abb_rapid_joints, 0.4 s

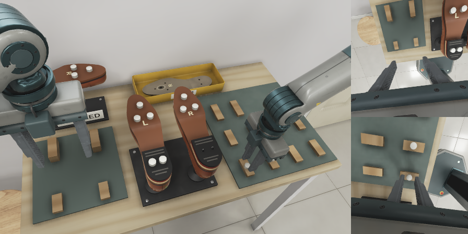R joints 118 17 -123 130 -83 56 2, 424 -59 50, 0 0 -100, -98 -17 0, 30. L joints 139 77 -103 128 -60 110 -115, 362 414 276, 0 0 -100, 17 -99 0, 77. Torso joints 603. Base. Camera 77 268 736, 61 -14 -78, -14 -99 7
T_ROB_R: MoveAbsJ [117.7,17.5,-122.9,129.6,-82.7,55.8,2.2], vmax, fine, tool0;
T_ROB_R: g_MoveTo 29.9;
T_ROB_L: MoveAbsJ [138.6,77.5,-103.2,128.2,-59.6,109.9,-115.2], vmax, fine, tool0;
T_ROB_L: g_MoveTo 76.7;
Set_torso [603.0];
Set_base [0.0,0.0,0.0];

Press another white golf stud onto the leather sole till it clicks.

T_ROB_R: MoveAbsJ [115.8,17.0,-124.1,129.4,-85.6,55.1,3.6], vmax, fine, tool0;
Set_base [0.1,0.0,0.0];
